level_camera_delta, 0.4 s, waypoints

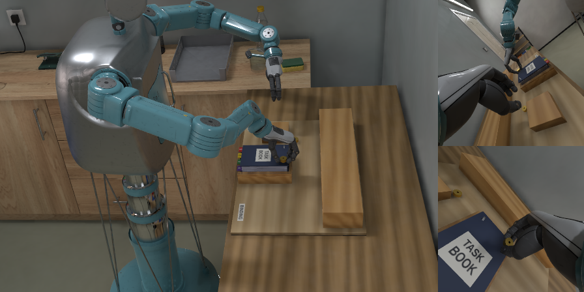R 87 1206 1595, 0 100 0, 100 0 6, 17, tips 16 31 125, 24 61 126, 7 63 125. L 86 1136 1871, 3 94 -34, -9 34 94, 21, tips 15 -29 124, 24 -65 126, 6 -65 125. Base. Camera 2138, -6 58 81, 99 10 0

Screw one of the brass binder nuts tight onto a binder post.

R501499499500449500484t500517495i498490497m499491497 L500500500500500500501t500500500i499500500m500500500 B500500500
